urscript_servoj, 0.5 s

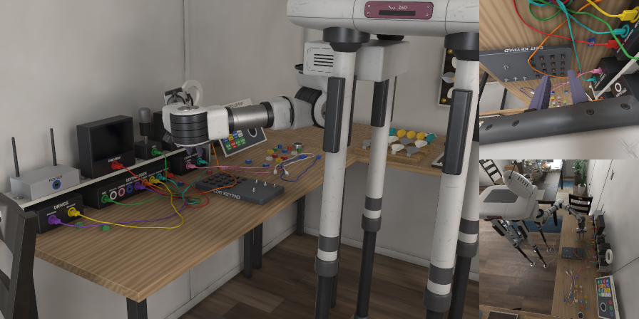R joints -64 87 92 113 -102 -65 33, 710 -52 168, 9 -48 -87, 98 19 -1, 30. Torso joints 668. Base. Camera -345 1243 665, 53 -79 -30, -83 -56 1
servoj([-1.1122, 1.5147, 1.6016, 1.9774, -1.7821, -1.1271, 0.5749])
rq_move(186)
set_torso([0.668])
set_base([0.000, 0.000, 0.0000])

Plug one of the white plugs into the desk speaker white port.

servoj([-0.7497, 1.5249, 1.5769, 1.9179, -1.8663, -1.2412, 0.7992])
set_torso([0.662])
set_base([0.000, 0.000, -0.0001])
